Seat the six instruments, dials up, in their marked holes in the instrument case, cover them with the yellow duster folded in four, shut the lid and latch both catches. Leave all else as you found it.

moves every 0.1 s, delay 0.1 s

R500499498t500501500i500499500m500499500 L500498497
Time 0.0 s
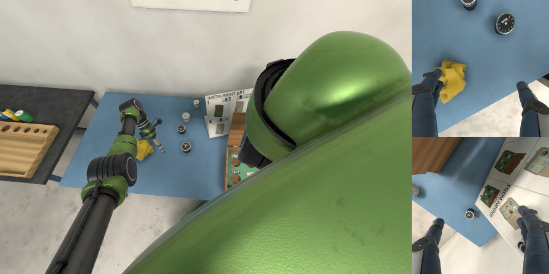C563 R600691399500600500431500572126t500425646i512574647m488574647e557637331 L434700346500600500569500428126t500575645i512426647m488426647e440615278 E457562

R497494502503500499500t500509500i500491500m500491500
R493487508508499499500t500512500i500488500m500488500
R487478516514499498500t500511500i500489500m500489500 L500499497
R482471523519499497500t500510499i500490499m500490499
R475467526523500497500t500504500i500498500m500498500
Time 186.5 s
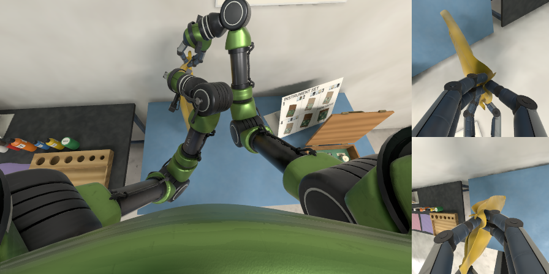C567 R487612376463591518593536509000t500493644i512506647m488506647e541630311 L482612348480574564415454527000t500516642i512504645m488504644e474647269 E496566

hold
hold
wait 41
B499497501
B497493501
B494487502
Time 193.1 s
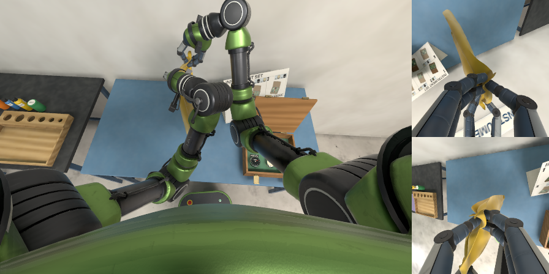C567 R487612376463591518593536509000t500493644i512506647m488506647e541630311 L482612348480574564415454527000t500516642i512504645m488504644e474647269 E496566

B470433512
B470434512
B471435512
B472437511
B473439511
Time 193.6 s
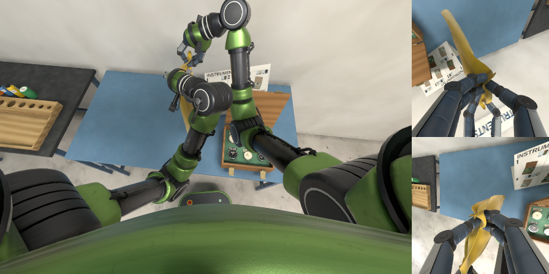C567 R487612376463591518593536509000t500493644i512506647m488506647e541630311 L482612348480574564415454527000t500516642i512504645m488504644e474647269 E496566

B474442511
B475445510
B476447509
B477450509
B479454508
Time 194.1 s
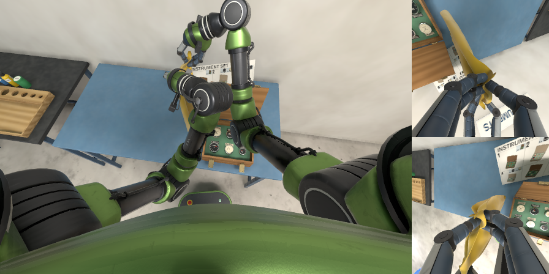C567 R487612376463591518593536509000t500493644i512506647m488506647e540630311 L482612348480574564415454527000t500516642i512504645m488504644e474647269 E496566

B481459507
B483463507
B485467506
B487471505
B489476504
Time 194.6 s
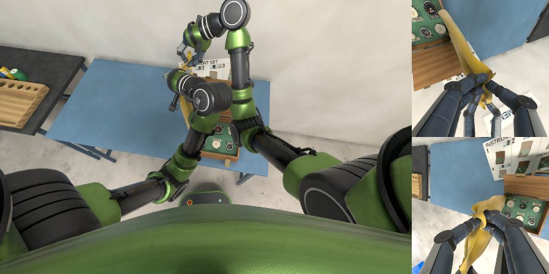C567 R487612376463591518593536509000t500493644i512506647m488506647e540630311 L482612348479574564415454527000t500516642i512504645m488504644e473647269 E496566

B491481504
B494485503
B496490502
B498495501
hold
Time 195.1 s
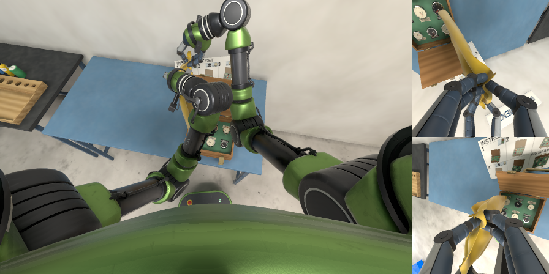C567 R487612376463591518593536509000t500493644i512506647m488506647e540630311 L481612348479574564415454527000t500516642i512504645m488504644e473647269 E496566

hold
hold
hold
hold
hold
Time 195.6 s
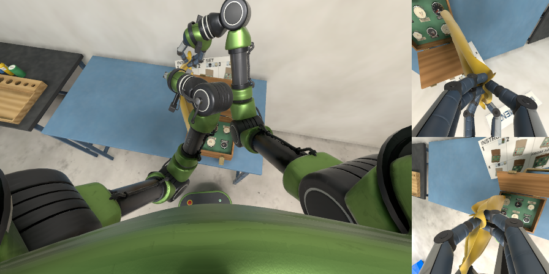C567 R487612376463591518593536509000t500493644i512506647m488506647e541630311 L482612348480574564415454527000t500516642i512504645m488504644e474647269 E496566

hold
hold
hold
hold
hold
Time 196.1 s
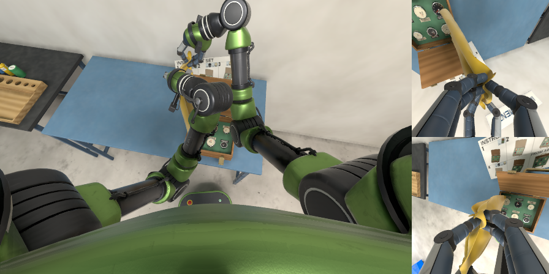C567 R487612376463591518593536509000t500493644i512506647m488506647e541630311 L482612348480574564415454527000t500516642i512504645m488504644e474647269 E496566

hold
hold
hold
hold
hold
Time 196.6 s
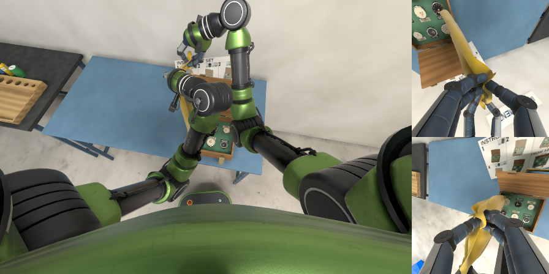C567 R487612376463591518593536509000t500493644i512506647m488506647e541630311 L482612348480574564415454527000t500516642i512504645m488504644e474647269 E496566

hold
hold
hold
hold
hold
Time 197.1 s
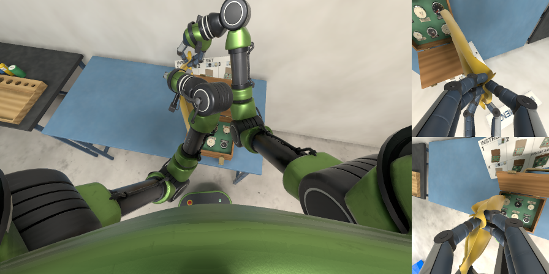C567 R487612376463591518593536509000t500493644i512506647m488506647e541630311 L482612348480574564415454527000t500516642i512504645m488504644e474647269 E496566

hold
hold
hold
hold
hold
hold
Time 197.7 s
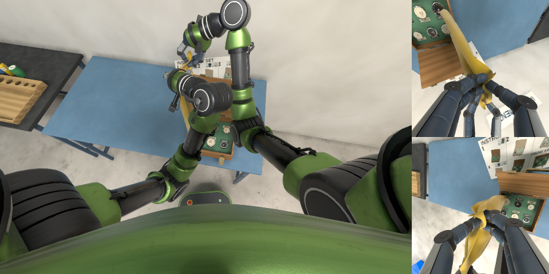C567 R487612376463591518593536509000t500493644i512506647m488506647e541630311 L482612348480574564415454527000t500516642i512504645m488504644e474647269 E496566

hold
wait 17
R503500497 L503500497500501500500
R507500495 L507500495500503501500
R511500492 L511500492500505501500
R514500491501501499500 L514501490500506502500
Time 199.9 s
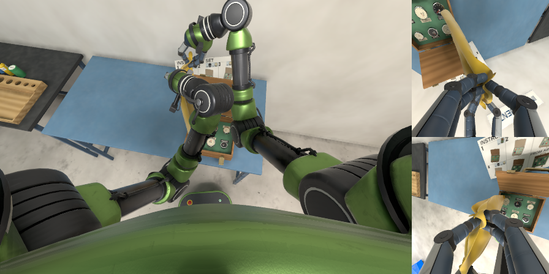C567 R489612375463591518593536509000t500493644i512506647m488506647e542631310 L484612347481574564416453529000t500516642i512504645m488504644e474648268 E496566

R516503490 L515503490500506501500
R515506490 L515506490500506501500
R512510492 L511510492500505501500
R508513494 L508513493500504501500
R505516496 L504516495
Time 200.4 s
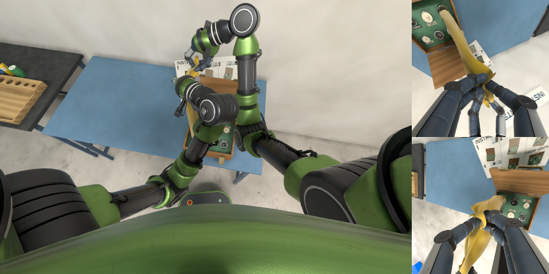C567 R495615372464591519593535509000t500493644i512506647m488506647e545634307 L489615344484574565420452535000t500516642i512504645m488504644e473649264 E496566

R502517497 L502517497
R501515498 L501515498
R500512498 L500512498
R500507498 L500508498
R500504498
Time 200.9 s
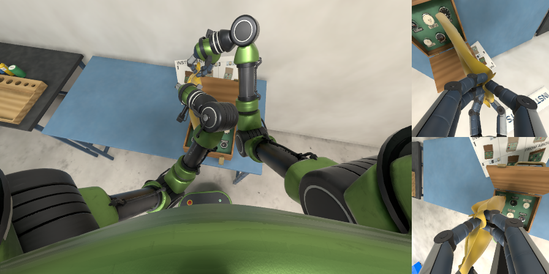C567 R496621372464591519593535508000t500493644i512506647m488506647e546637303 L490621343485574565420452536000t500516642i512504645m488504644e469651260 E496566

hold
hold
hold
hold
hold
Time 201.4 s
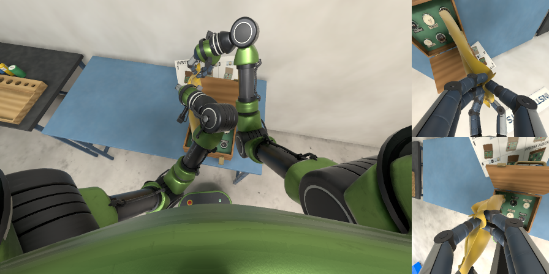C567 R496621372464591519593535508000t500493644i512506647m488506647e546637303 L490621343485574565420452536000t500516642i512504645m488504644e469651260 E496566

hold
hold
hold
hold
hold
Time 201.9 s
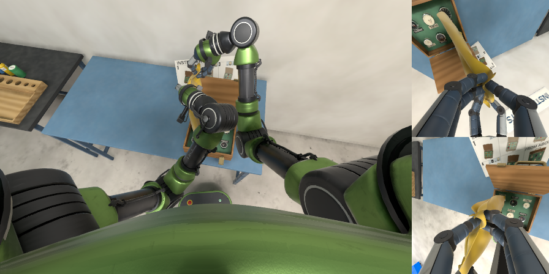C567 R496621372464591519593535508000t500493644i512506647m488506647e546637303 L490621343485574565420452536000t500516642i512504645m488504644e469651260 E496566

hold
hold
hold
hold
hold
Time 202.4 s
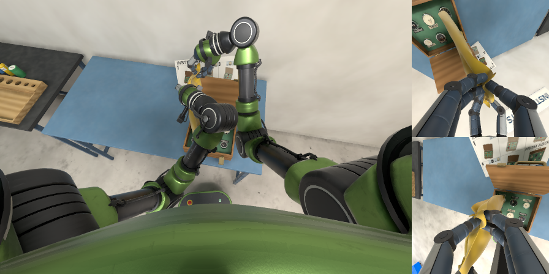C567 R496621372464591519593535508000t500493644i512506647m488506647e546637303 L490621343485574565420452536000t500516642i512504645m488504644e469651260 E496566

hold
hold
hold
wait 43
R498501499 L498501499496502501500
R497503500 L497503499491504502500
